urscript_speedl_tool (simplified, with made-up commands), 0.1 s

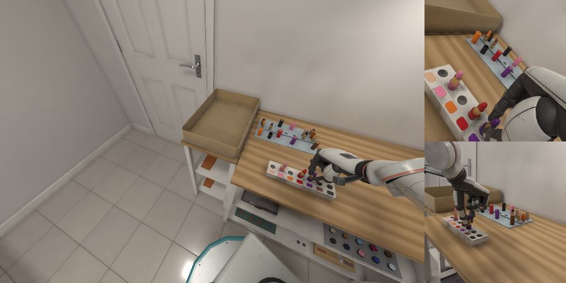R 424 544 291, 1 100 3, 4 -3 100, 0, tips 22 51 176, 23 81 178, 9 64 89, -14 61 79, -31 59 72. Base. Camera 612, 0 75 66, 100 0 0

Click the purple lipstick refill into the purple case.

speedl(in_tool([-0.001, 0.002, -0.018, 0.00, 0.00, 0.00]), a=5)
rq_move(255)
set_thumb([-0.010, -0.085, 0.025])
set_index([-0.011, 0.091, 0.030])
set_middle([0.000, 0.000, 0.000])
set_ring([0.000, 0.000, 0.000])
set_little([0.000, 0.000, 0.000])
set_base([0.000, 0.000, 0.00])
